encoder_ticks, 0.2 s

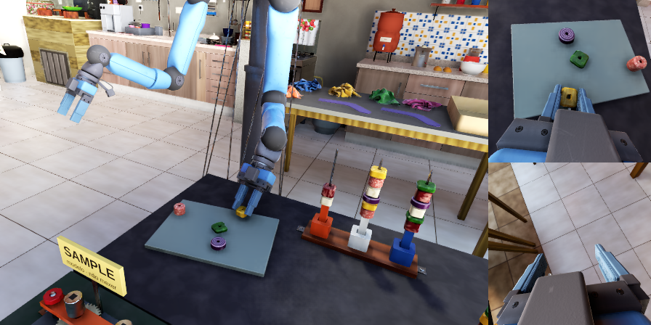R joints 0 17 99 0 -81 0, 651 -215 188, 58 0 -82, 0 -100 0, 94. L joints 37 -8 99 22 -57 -36, 465 420 38, 64 8 -76, 13 -99 0, 32. Torso joints 698. Base. Camera 1034 890 536, -69 -58 -43, -66 75 6
2048,2240,3175,2050,1131,2049,94,2474,1958,3178,2304,1396,1634,32,698,0,0,2048

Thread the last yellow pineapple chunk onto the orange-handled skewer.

2048,2239,3175,2050,1130,2049,94,2485,1958,3247,2295,1328,1653,30,698,0,0,2048
